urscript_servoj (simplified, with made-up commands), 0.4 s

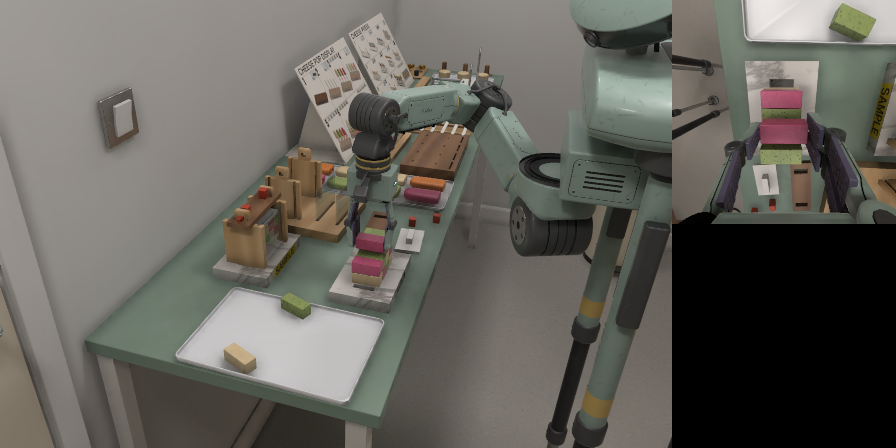R joints 68 103 -65 132 -63 99 -21, 542 9 106, 0 0 -100, 100 -1 0, 55. Torso joints 618. Base. Camera 287 972 694, 28 -83 -49, -95 -32 0
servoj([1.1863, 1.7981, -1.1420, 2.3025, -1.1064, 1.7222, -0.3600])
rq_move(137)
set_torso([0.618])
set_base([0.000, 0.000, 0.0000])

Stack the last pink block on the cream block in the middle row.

servoj([1.2188, 1.7798, -1.1473, 2.3177, -1.1210, 1.7269, -0.3818])
rq_move(141)
